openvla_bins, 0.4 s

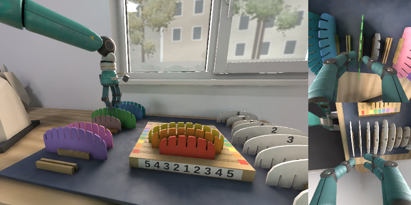R 359 -72 127, 1 96 27, 20 -27 94, 19, tips 0 -19 145, 12 18 147, -12 18 147. L -182 13 479, 1 96 26, -19 26 -95, 13, tips 0 15 145, 12 -15 147, -12 -15 146. Base. Head 12 12. Camera 220, 0 -98 -21

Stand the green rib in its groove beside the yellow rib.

128 128 128 128 128 128 40 128 128 128 128 128 128 128 128 128 128 136 129 128 128 128 1 128 124 128 128 132 128 128 132 128 128 128 128 128 128
